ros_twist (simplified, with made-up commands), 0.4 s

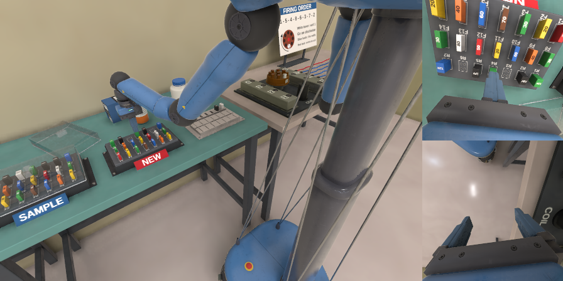R 209 -556 47, 1 1 -100, 97 24 1, 94. L 593 412 90, 1 1 -100, 0 100 1, 0. Base. Camera -300 568 614, 68 -42 -60, -56 -82 -6

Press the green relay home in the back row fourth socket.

right_twist: {linear: {x: -0.001, y: -0.001, z: 0.000}, angular: {x: 0.00, y: 0.00, z: 0.00}}
right_gripper: {position: 0.094}
left_twist: {linear: {x: 0.013, y: 0.007, z: 0.016}, angular: {x: 0.03, y: -0.04, z: 0.00}}
left_gripper: {position: 0.015}
cmd_vel: {linear: {x: 0.000, y: 0.000}, angular: {z: 0.000}}
